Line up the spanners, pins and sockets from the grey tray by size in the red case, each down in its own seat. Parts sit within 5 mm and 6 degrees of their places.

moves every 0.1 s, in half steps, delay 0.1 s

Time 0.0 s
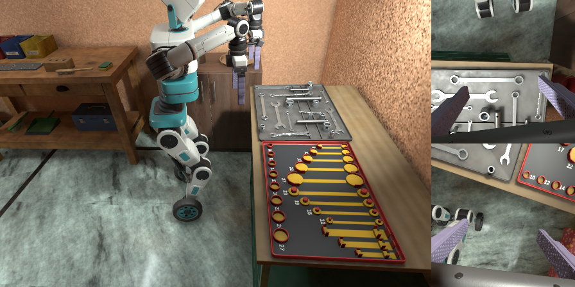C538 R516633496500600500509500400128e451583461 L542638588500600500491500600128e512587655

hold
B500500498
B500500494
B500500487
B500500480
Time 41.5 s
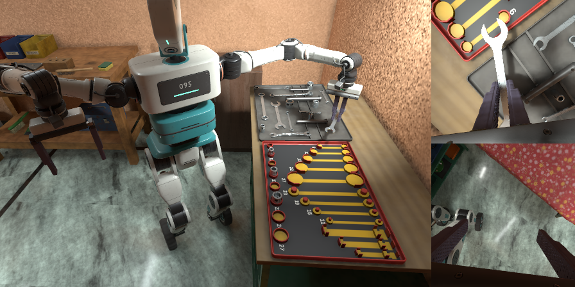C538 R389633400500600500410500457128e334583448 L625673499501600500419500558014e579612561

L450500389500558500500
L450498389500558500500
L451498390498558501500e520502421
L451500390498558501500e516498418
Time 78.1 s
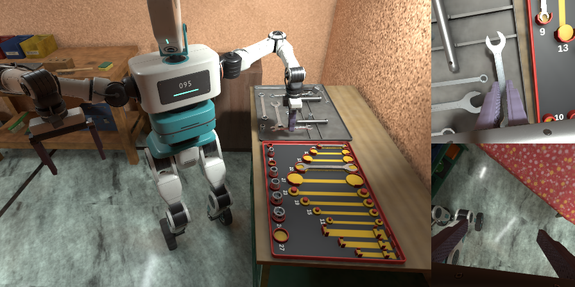C538 R389633400500600500410500457128e334583448 L578684503505600500493500400012e568608577

L515454476501546502500
L520472467501560502500
L521488464500566500500
L522496466500568500500
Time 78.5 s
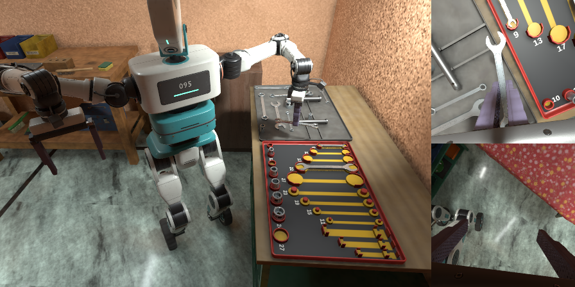C538 R389633400500600500410500457128e334583448 L581673497503600498455500411012e571610574

L522500466500568500500
L521500464500568500500
L521500464500568500500
L521500464500568500500
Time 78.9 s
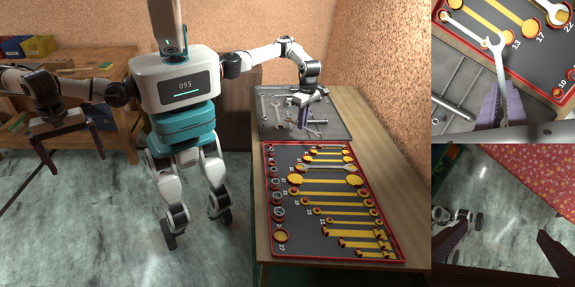C538 R389633400500600500410500457128e334583448 L586673490502600497421500439012e576611567

L519500465500568500500
L519498465500568500500
L521498464502568499500
L522500466501568497500
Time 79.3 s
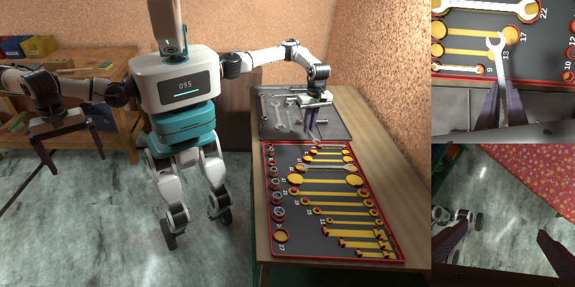C538 R389633400500600500410500457128e334583448 L591673482499600497400499493012e580612559

L522500466499570498500
L521498464500570500500
L521498464500568500500
L521500464502568499500
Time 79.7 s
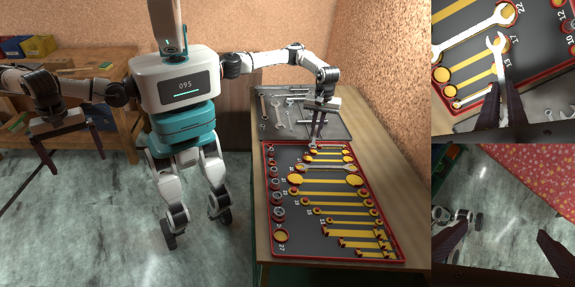C538 R389633400500600500410500457128e334583448 L596673474499600498410499544012e584614550

L520500467501568497500e511502460
L521500464499568498500e510498463
L521498464499568498500
L521500464499568498500
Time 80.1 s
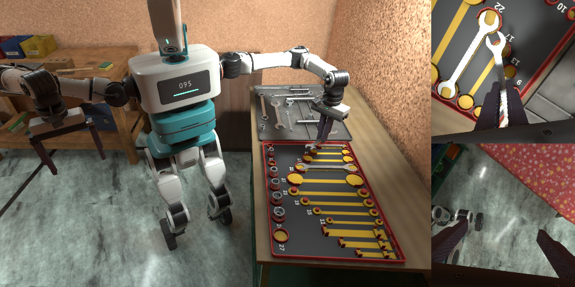C538 R389633400500600500410500457128e334583448 L600673466499600499443500582012e586614541

L521504464499568498500
L520512467499566498500
L517530470501560497500
L515548476501548497500
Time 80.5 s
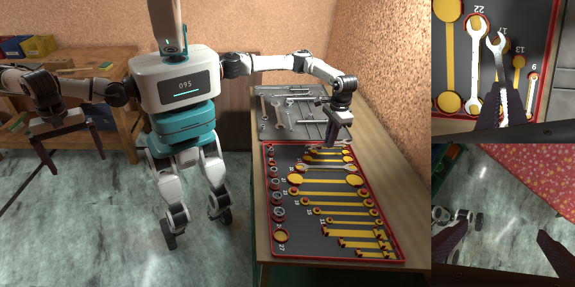C538 R389633400500600500410500457128e334583448 L605676459499600500490500600012e587616532

L509548485500528500500
L502536495498510501500
L500518500
hold
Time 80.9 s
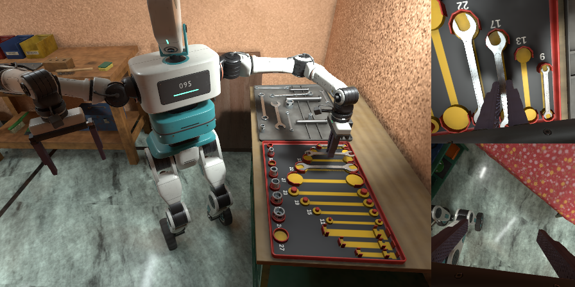C538 R389633400500600500410500457128e334583448 L607685456500600500508500600012e587618529

L500498500500500500500
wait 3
L498506501
L498512501
L499518503
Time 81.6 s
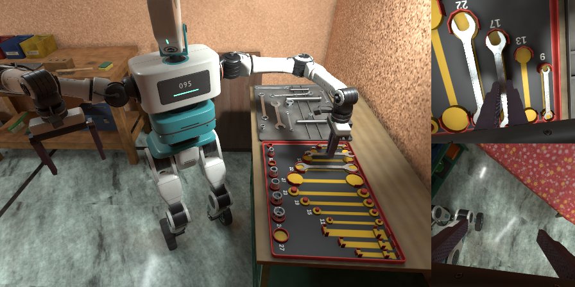C538 R389633400500600500410500457128e334583448 L607685456500600500508500600012e587619529

L501520502
L500518500
L500516500
L500510500
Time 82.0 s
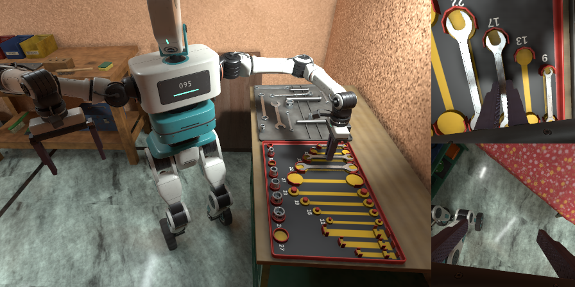C538 R389633400500600500410500457128e334583448 L606690456500600500508500600012e587620529

L500504500500500500510
L500502500500500500508
hold
hold
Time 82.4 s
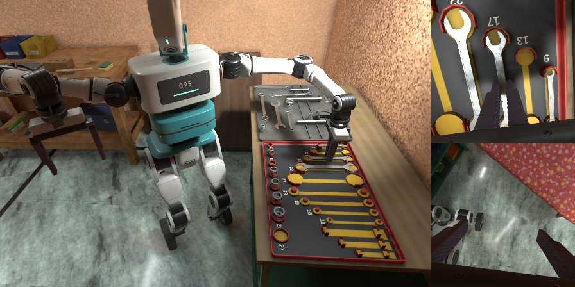C538 R389633400500600500410500457128e334583448 L606691456500600500508500600012e587620529

hold
hold
hold
hold
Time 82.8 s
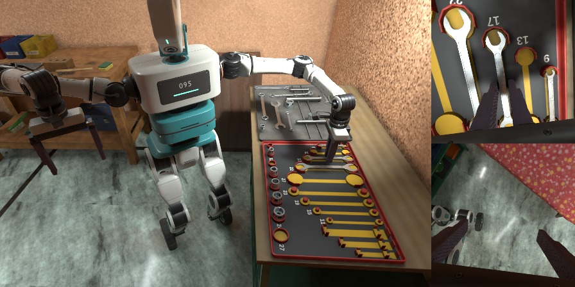C538 R389633400500600500410500457128e334583448 L606691457500600500508500600020e587620529

L500498500
L500490500
L500478500
L500460500
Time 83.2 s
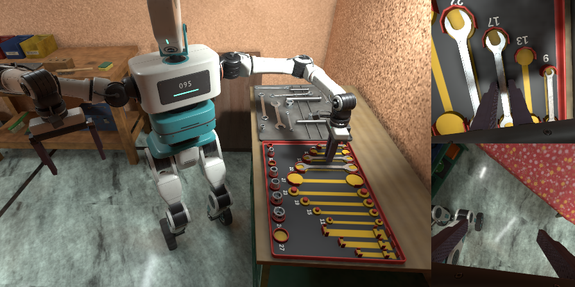C538 R389633400500600500410500457128e334583448 L606690457500600500508500600020e587620529

L501444502
L505440522500494500500
L513446544500484500500
L523460577500472500500
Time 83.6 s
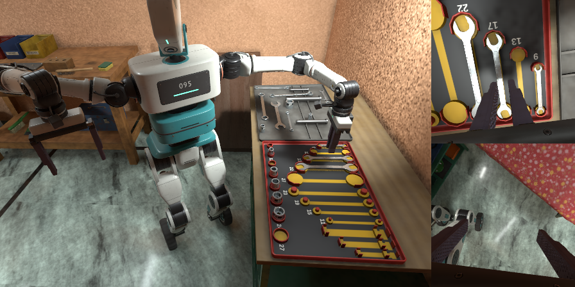C538 R389633400500600500410500457128e334583448 L607678460500600500505500600020e587617531

L531476604500464500493
L535490618503460501500
L535496618501460502500
L534500616500460500500
